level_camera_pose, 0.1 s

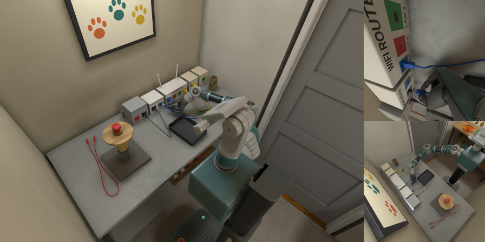R -75 898 979, -98 4 -18, 4 100 4, 0, tips 15 35 124, 17 56 125, 6 45 63, -10 42 56, -22 42 51. Base. Camera 961, 2 73 69, 100 -2 0
R481724495402504482504600504000t500500500i500500500m500500500r500500500l500500500 B500500500

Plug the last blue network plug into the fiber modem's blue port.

R481729496401501483501600501000t502523490i503477489
